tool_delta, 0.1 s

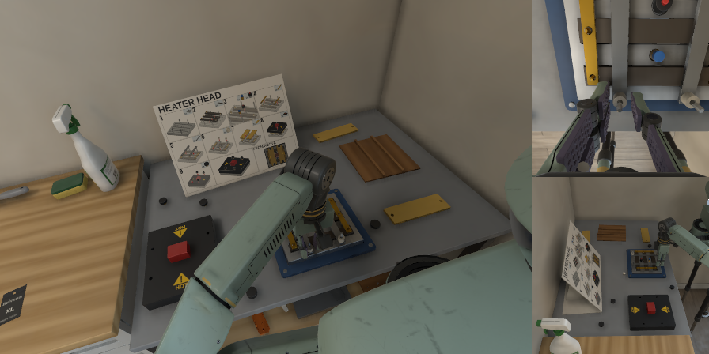R 42 554 325, 0 100 0, 97 0 25, 25. Base. Camera 1459, -8 69 72, 99 11 0

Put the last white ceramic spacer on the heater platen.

R500500497 B500500500
